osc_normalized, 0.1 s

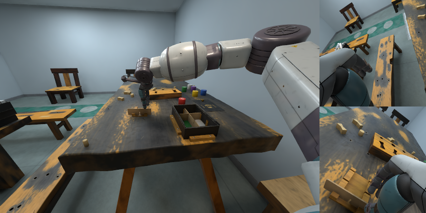R 811 -324 1062, 3 -2 -100, 85 -52 4, 23, tips 22 36 154, 30 79 154, 6 80 155. L 650 251 1286, 0 0 -100, -100 0 0, 119, tips 21 14 152, 30 -130 154, 6 -130 154. Base. Head -34 24. Camera 239 -51 1325, 76 -51 -41, -56 -83 0

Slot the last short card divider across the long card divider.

[0.001, 0.012, -0.010, 0.000, 0.000, 0.000, 0.61, 0.000, 0.000, 0.000, 0.000, 0.000, 0.000, 0.000, 0.000, 0.000, 0.000, 0.000, 0.000, 0.000, 0.000, 0.000, -1.00, 0.000, 0.000, 0.000, 0.000, 0.000, 0.000, 0.000, 0.000, 0.000, 0.000, 0.000, 0.000, 0.000, 0.000]
